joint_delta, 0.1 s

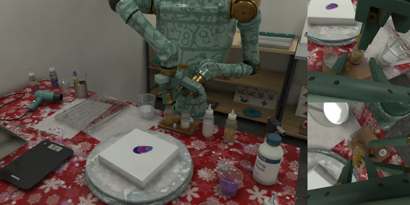R joints 107 -4 -128 95 -96 59 -164, 386 28 137, 0 1 -100, -87 50 0, 29. L joints -17 12 -31 130 13 -58 17, 347 53 111, 70 -42 -58, -51 -86 0, 54. Torso joints 364. Base. Camera 1235 415 623, -78 -42 -47, -47 88 -2

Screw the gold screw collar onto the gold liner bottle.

R497499498498498499502472 L506497499487498507499500
